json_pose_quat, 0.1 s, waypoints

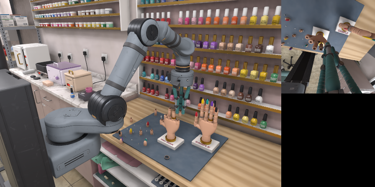R 545 -169 202, 0 0 -100, 87 -50 0, 16. Base. Camera -187 -622 620, 67 65 -36, 69 -72 -2
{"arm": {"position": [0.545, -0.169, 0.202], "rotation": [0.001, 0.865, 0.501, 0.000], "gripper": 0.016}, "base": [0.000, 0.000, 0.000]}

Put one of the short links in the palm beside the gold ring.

{"arm": {"position": [0.533, -0.161, 0.188], "rotation": [0.001, 0.873, 0.488, -0.001], "gripper": 0.010}}
